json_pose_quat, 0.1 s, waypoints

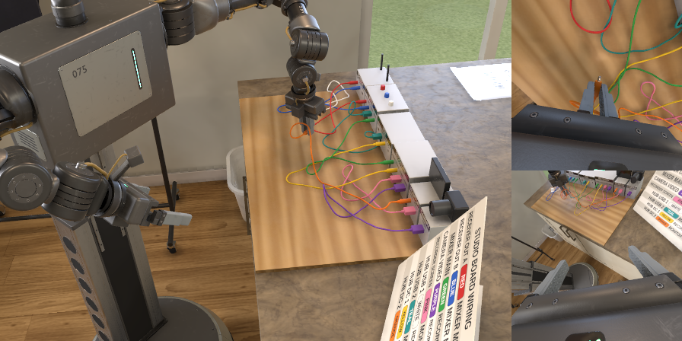R 432 -143 358, 5 75 -66, 100 -6 0, 110. L 295 518 107, 1 13 -99, 100 -5 0, 11. Base. Camera 1078 -602 1028, -52 59 -62, 77 63 -6
{"right": {"position": [0.432, -0.143, 0.358], "rotation": [0.282, -0.664, -0.624, -0.300], "gripper": 0.110}, "left": {"position": [0.295, 0.518, 0.107], "rotation": [0.046, -0.724, -0.686, -0.049], "gripper": 0.011}, "base": [0.000, 0.000, 0.000]}

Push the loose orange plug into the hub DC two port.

{"right": {"position": [0.433, -0.142, 0.358], "rotation": [0.282, -0.667, -0.621, -0.301]}, "left": {"position": [0.404, 0.556, 0.112], "rotation": [0.036, -0.866, -0.494, -0.064], "gripper": 0.008}, "base": [0.001, 0.000, 0.001]}
